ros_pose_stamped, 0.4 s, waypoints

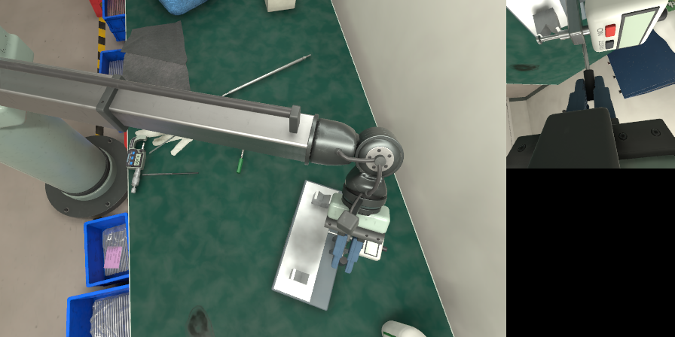R 680 983 211, 67 -25 -70, 49 86 17, 14. Camera 685 824 781, -35 4 -93, 17 99 -2
pose: {position: {x: 0.6797, y: 0.9826, z: 0.2114}, orientation: {x: 0.267, y: 0.882, z: -0.023, w: 0.389}}
gripper: {position: 0.0136}

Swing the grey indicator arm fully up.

pose: {position: {x: 0.6800, y: 0.9835, z: 0.2114}, orientation: {x: 0.263, y: 0.883, z: -0.022, w: 0.389}}
gripper: {position: 0.0457}
